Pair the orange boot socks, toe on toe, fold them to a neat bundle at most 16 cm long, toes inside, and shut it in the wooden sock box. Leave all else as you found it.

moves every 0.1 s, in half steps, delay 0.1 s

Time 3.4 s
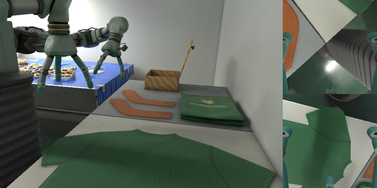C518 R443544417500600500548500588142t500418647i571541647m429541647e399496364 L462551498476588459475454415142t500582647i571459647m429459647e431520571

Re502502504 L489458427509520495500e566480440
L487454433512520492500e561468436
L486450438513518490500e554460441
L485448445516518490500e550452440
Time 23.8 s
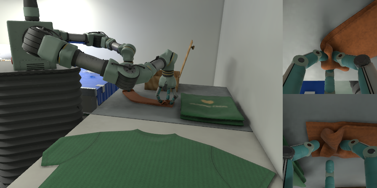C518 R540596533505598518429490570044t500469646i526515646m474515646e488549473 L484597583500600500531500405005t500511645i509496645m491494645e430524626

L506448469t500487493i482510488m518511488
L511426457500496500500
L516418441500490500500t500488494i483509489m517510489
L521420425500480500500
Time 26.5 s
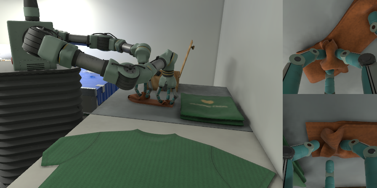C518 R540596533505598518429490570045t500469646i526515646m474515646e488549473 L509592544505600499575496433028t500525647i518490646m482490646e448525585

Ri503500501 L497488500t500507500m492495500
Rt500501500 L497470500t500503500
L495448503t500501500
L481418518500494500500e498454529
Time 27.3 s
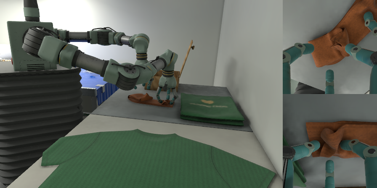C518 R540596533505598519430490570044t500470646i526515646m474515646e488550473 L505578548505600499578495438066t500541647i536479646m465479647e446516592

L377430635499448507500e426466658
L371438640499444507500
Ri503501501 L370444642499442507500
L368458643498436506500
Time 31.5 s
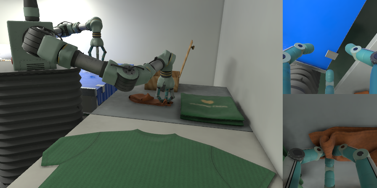C518 R537597532505598518429490570004t500489644i508505642m492504643e487551470 L426559637500600500574500567066t500541647i536479646m465479647e361511662

R491496495500502500500
R486480499493502502500i478487484
R479460504483502505500
R467436510475502506500
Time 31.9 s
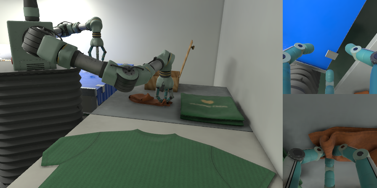C518 R536596532505598518430491571004t500489644i508505643m492504643e487551469 L426559637500600500574500567066t500541647i536479646m465479647e361511662

R456420516471504508500
R439418518474512507500
R427424521482522506500
R412438524489532504500
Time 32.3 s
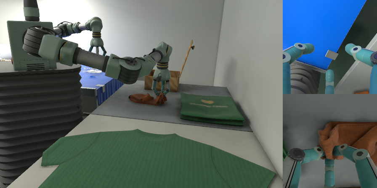C518 R531587534502600505432498573004t500489644i508505643m492504643e490542474 L426559637500600500574500567066t500541647i536479646m465479647e361511662

R404454531495540503500
R399478540498544503500
R401502547499546502500
R413526548500542503500m522488483
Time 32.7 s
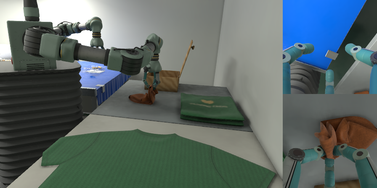C518 R517579538501600500446500584004t500489644i508504643m492504643e492534474 L426559637500600500574500567066t500541647i536479646m465479647e361511662

R428544542500538500500
R447552535502530501500
R462552526502520501500e490542523
R478538515502512501500
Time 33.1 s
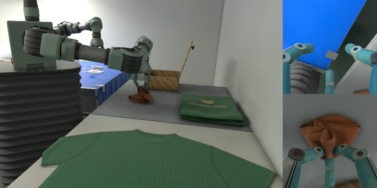C518 R506584545501600500464501593004t500489644i509504643m492504643e491535477 L426559637500600500574500567066t500541647i536479646m465479647e361511662

hold
hold
hold
hold
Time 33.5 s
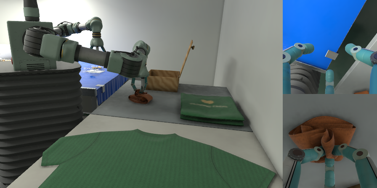C518 R503589548500600500469500595003t500489644i509504643m492504643e490539479 L426559637500600500574500567066t500541647i536479646m465479647e361511662

hold
hold
R499498494
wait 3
R500498497
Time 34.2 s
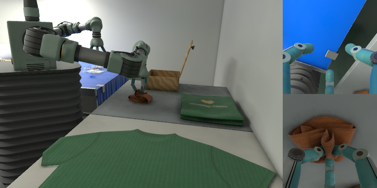C518 R503589547500600500469500595003t500489644i509504643m492504643e490539479 L426559637500600500574500567066t500541647i536479646m465479647e361511662

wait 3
Rt500517490i478488484m522488484
R498496496t500508494i487494491m512494491
R498494496t500490501i507505501m492505501
R500488497t500477503i521513504m478513504
R500470497t500475503i524515504m475515504
R501446496i520512503m480512503
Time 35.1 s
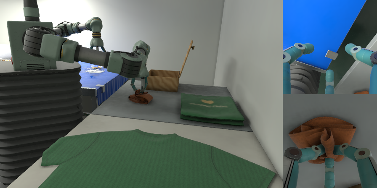C518 R503589547500600500469500595017t500480645i514507644m487507644e490539478 L426559637500600500574500567066t500541647i536479646m465479647e361511662

R503414487t500493501i509505501m491506501
R508392471t500499500m498502500
R521394432
R534410389i499500500e507442411
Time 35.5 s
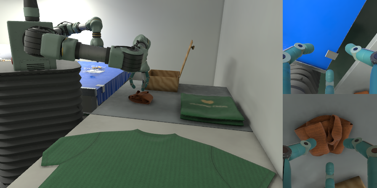C518 R504579546500600500469500595058t500463647i532518647m468519647e492531477 L426559637500600500574500567066t500541647i536479646m465479647e361511662

R546434352e499466382
R552452335
R552462335
R549470345
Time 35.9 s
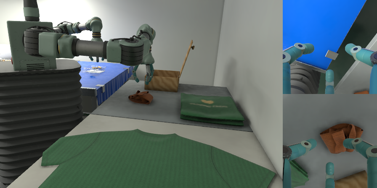C518 R511567525500600500469500595057t500464647i532518647m468519647e492523456 L426559637500600500574500567066t500541647i536479646m465479647e361512662

R538476372
R529480403
R517488440
R508492468
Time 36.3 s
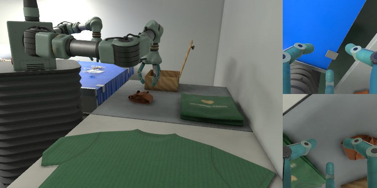C518 R517564506500600501469499595057t500464647i532518647m468519647e488521443 L426559637500600500574500567066t500541647i536479646m465479647e361512662

R503496487
hold
hold
hold
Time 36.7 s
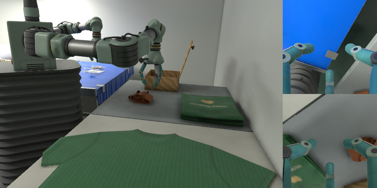C518 R518563504500600500469500595057t500464647i532518647m468519647e488521442 L426559637500600500574500567066t500541647i536479646m465479647e361512662

B500500495
B500500486
B500500474
B500500464
B500500454
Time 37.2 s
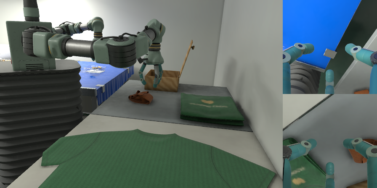C518 R517563497500600500474500596057t500464647i532518647m468519647e483521435 L432559634500600500577500564066t500541647i536479646m465479647e370512662

B500500445
B500500436
B500500429
B500500423
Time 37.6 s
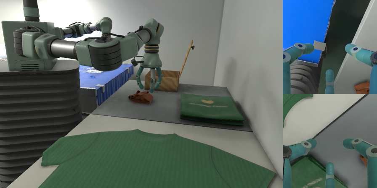C518 R513563478500600500487500599057t500464647i532518647m468519647e473521422 L447559625500600500585500553066t500541647i536479646m465479647e387512661

B500500418
B500500414
B500500412
B500500412
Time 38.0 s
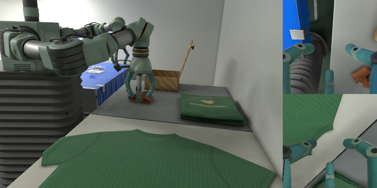C518 R501563447500600500509500600057t500464647i532518647m468519647e449521401 L469559605500600500594500533066t500541647i536479646m465479647e419512654

B500500413
B500500416
B500500419
B500500424
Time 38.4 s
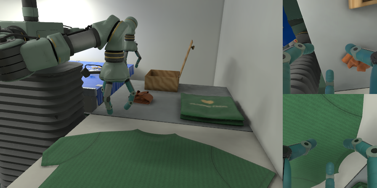C518 R477563415500600500535500594057t500464647i532518647m468519647e412521383 L489559576500600500600500506066t500541647i536479646m465479647e457512633

B500500431
B500500439
B500500447
B500500456
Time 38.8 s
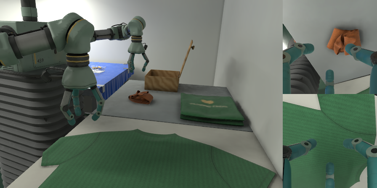C518 R459563398500600500550500586057t500464647i532518647m468519647e393521379 L497559555500600500599500490066t500541647i536479646m465479647e472512620

B500500466
B500500477
B500500488
hold
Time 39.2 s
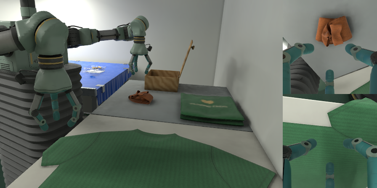C518 R445563389500600500559500581057t500464647i532518647m468519647e378521377 L501559541500600500598500479066t500541647i536479646m465479647e483512608

hold
L505520507
L513544513500498500500
L524580521500496500500
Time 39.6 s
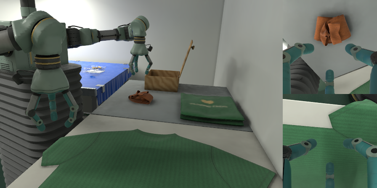C518 R445563389500600500559500580057t500464647i532518647m468519647e378521377 L501559541500600500598500479066t500541647i536479646m465479647e483512608

L530608526
L529626525500496500500
L519630521
L508618512
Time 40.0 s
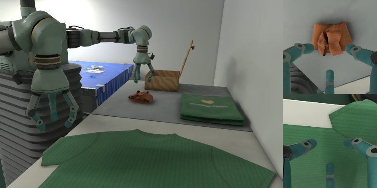C518 R445563389500600500559500580057t500464647i532518647m468519647e378521377 L505573544500600500598500481066t500541647i536479646m465479647e482518611

L502600507
L499578502
L497560500
L497538500
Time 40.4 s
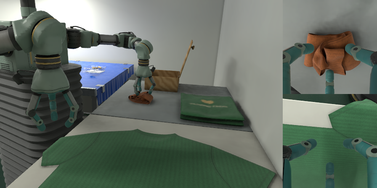C518 R445563389500600500559500580057t500464647i532518647m468519647e378521377 L506591546499600500598501481066t500541647i536479646m465479647e481525611

hold
hold
hold
hold
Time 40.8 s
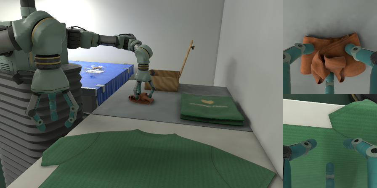C518 R445563389500600500559500580057t500464647i532518647m468519647e378521377 L506594546500600500598500481066t500540646i536479646m465479647e481526611

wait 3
Lt500501501m499501500
hold
Lt500496500i496503500m504503500
Lt500495500
Lt500494500
Lt500495500i496502500m505503500
Lt500495500i496502500
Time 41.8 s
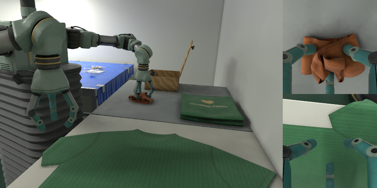C518 R445563389500600500559500580057t500464647i532518647m468519647e378521377 L507594546500600500598500481058t500536647i532481646m467481647e481526611

Lt500494500i496502500m505503500
Li496502500m505503500
Lt500494500i496502501m505503500
Lt500494499i496502500m505503499
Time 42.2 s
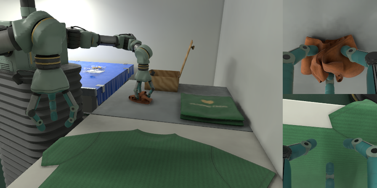C518 R445563389500600500559500580057t500464647i532518647m468519647e378521377 L506594546500600500598500481050t500532647i528484646m471483647e481526611

Lt500494499i496503500m506503499
Lt500494500i495503500m506504500
Li495503500m505503500
Lt500495500i495503500m505504500
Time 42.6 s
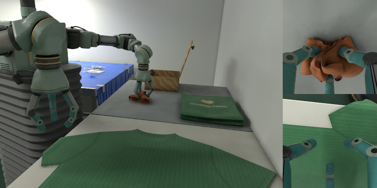C518 R445563389500600500559500580057t500464647i532518647m468519647e378521377 L506594546500600500598500481041t500527647i524486647m474484647e481526611

Lt500493499i495503499m506504499
Lt500498499i495503499m506505499
Li495503499m502502499
Li495503500
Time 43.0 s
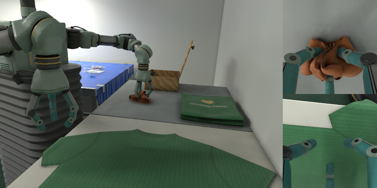C518 R445563389500600500559500580057t500464647i532518647m468519647e378521377 L506594546500600500598500481035t500525647i520488647m476485648e481526611

Li495503500
Li495503500
Li494504499
Li493504499
Li493504499
Li493504499
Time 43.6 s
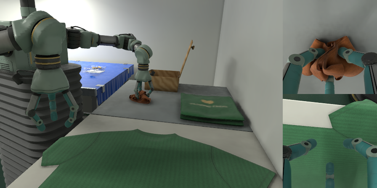C518 R445563389500600500559500580057t500464647i532518647m468519647e378521377 L506594546500600500598500481033t500526647i516491648m475485647e481526611

Li492504498
Li496502498
Lt500494498i491505495m508505497
Lt500490497i486508492m514508495
Lt500487495i483510490m517510493
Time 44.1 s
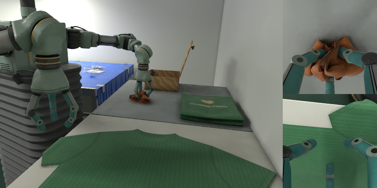C518 R445563389500600500559500580057t500464647i532518647m468519647e378521377 L506594546500600500598500481028t500525647i512493647m476486647e481526611

L497490500m514508494
L497472500
L499448502m511506495
L500424503
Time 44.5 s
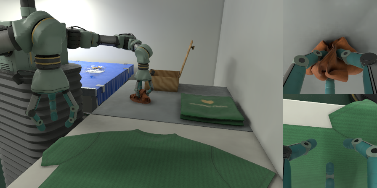C518 R445563389500600500559500580057t500464647i532518647m468519647e378521377 L506593546500600500598500481019t500521645i509496646m481490645e481526611

L503402510
L505384517t500492497
L507376523
L507374526
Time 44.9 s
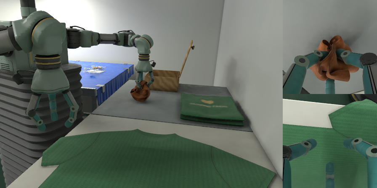C518 R445563389500600500559500580057t500464647i532518647m468519647e378521377 L507579547500600500598500481017t500520645i508496646m482490645e480521612

L509388525
L505408519t500492497
L504434514
hold
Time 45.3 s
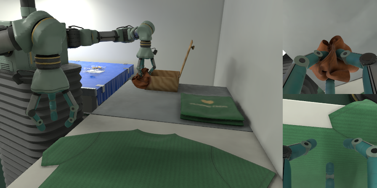C518 R445563389500600500559500580057t500464647i532518647m468519647e378521377 L509562551500600500598500481017t500520645i508496646m482490645e479514614

L499480504m511505496
Li487507493
Lt500491497
Li487507492
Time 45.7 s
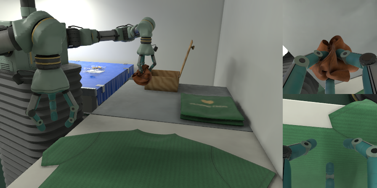C518 R445563389500600500559500580057t500464647i532518647m468519647e378521377 L509560552500600500598500481017t500520646i508496646m482490645e479513614

Lm511506495
Lt500491496i486508492
Lm512506495
hold
Lt500490496
Li486508491
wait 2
L507492521500496500500
L518484545500490500500
L535474581498482499500
L547466611498476499500
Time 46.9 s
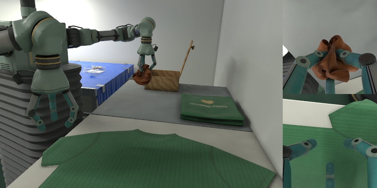C518 R445563389500600500559500580057t500464647i532518647m468519647e378521377 L510559554500600500598500483016t500519646i507496646m482491645e478513615

L558460636498472499500
L564460651501470498500
L569466657501466498500
L571474661501464498500
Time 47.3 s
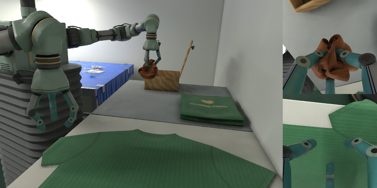C518 R445563390500600500559500580057t500464647i532518647m468519647e378521377 L518554571500600499600500496016t500519646i508496646m482490645e472513622

L573482662500464500500
L573490662500464500500
L572500660503464500500
L569514652503464500500
